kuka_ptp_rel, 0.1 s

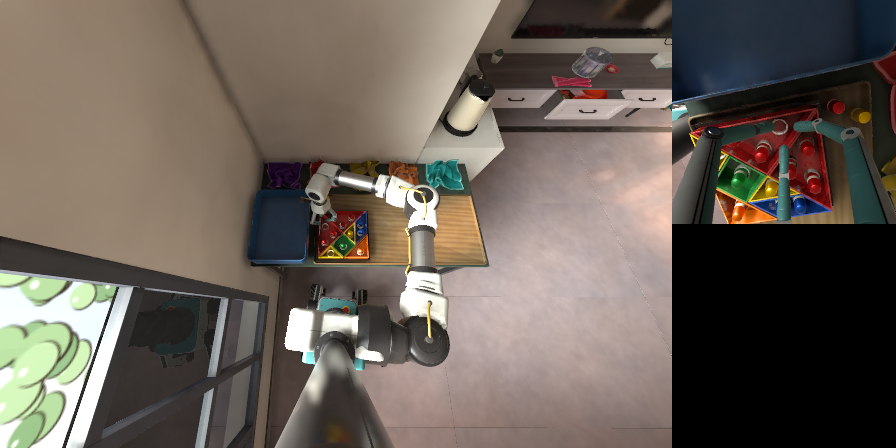R joints 88 8 -101 81 -93 78 -71, 484 115 813, -1 0 -100, 81 -58 0, 34, tips 0 -23 200, 20 12 199, -20 12 200. Torso joints 330. Base. Camera 78 2 1829, 36 4 -93, 11 -99 0

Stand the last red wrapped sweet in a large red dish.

PTP_REL {A1 -0.58, A2 -1.51, A3 0.20, A4 -4.76, A5 0.33, A6 -0.05, A7 -3.24}
GRIP(33.8)
